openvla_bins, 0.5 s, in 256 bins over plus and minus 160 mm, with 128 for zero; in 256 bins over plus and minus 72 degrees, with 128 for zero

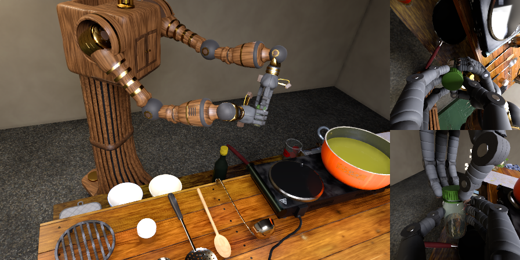R 290 -66 1265, 71 3 71, 67 29 -68, 38, tips 0 -28 144, 23 26 146, 0 28 146, -23 27 146. L 304 -110 1254, -25 94 24, -19 19 -96, 35, tips 0 22 144, 23 -19 146, 0 -31 147, -23 -16 145. Camera 844, 8 -80 -59

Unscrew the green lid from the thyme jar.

129 129 126 128 128 128 47 128 128 128 128 128 128 128 128 128 128 128 128 128 130 125 128 128 128 41 128 128 128 128 128 128 128 128 128 128 128 128
